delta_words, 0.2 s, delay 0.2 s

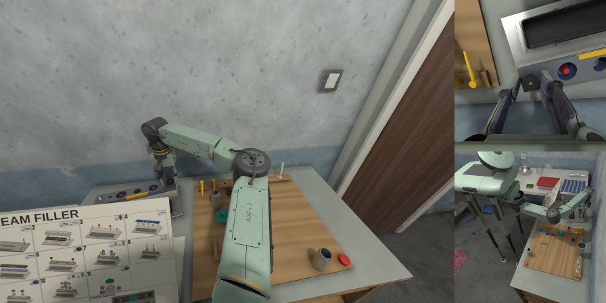R -252 485 504, 0 100 0, -100 0 -8, 37. Base. Head -9 34. Camera 1361, 0 55 83, 100 0 0

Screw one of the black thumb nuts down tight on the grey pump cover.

R right 0 ccw 42 B500500500
